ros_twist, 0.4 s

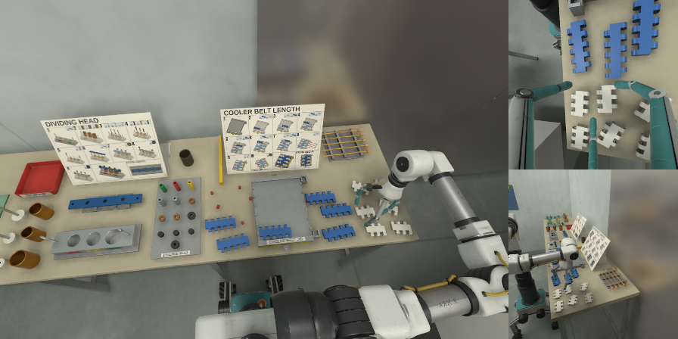R 349 -492 69, -19 13 -97, 83 -50 -23, 96, tips 0 -54 199, 47 27 200, -47 27 200. Base. Head -6 60. Camera 65 -19 996, 49 -4 -87, -10 -99 -1

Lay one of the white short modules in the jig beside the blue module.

twist: {linear: {x: 0.032, y: -0.179, z: -0.020}, angular: {x: -0.01, y: 0.02, z: -0.18}}
gripper: {position: 0.096}
thumb: {thumb_x: 0.000, thumb_y: 0.000, thumb_z: 0.000}
index: {index_x: 0.000, index_y: 0.000, index_z: 0.000}
middle: {middle_x: 0.000, middle_y: 0.000, middle_z: 0.000}
cmd_vel: {linear: {x: 0.000, y: 0.000}, angular: {z: 0.000}}
head: {pan: 0.00, tilt: 0.00}
